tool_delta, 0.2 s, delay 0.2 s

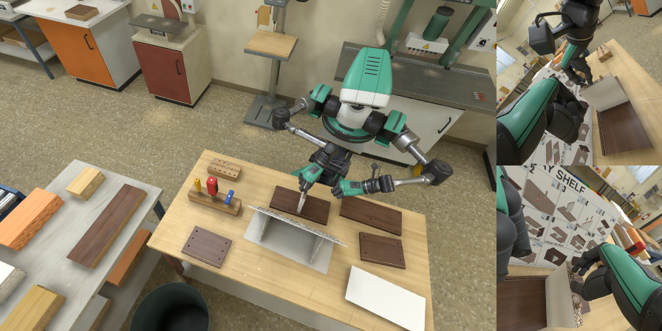R 313 1026 639, -8 99 -11, -77 -13 -63, 15, tips 15 32 124, 24 61 126, 6 62 125, -10 41 65, -22 39 59. L 434 999 600, -31 95 6, 94 31 -16, 0, tips 21 -44 80, 18 -48 125, 6 -44 74, -10 -41 66, -22 -39 60. Base. Camera 1209, 2 80 60, 100 -3 0

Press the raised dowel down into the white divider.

R499499524504497499504t500500500i502507502m500500500r500500500l500500500 L496500502500500500500t500500500i499500500m500500500r500500500l500500501 B500500500
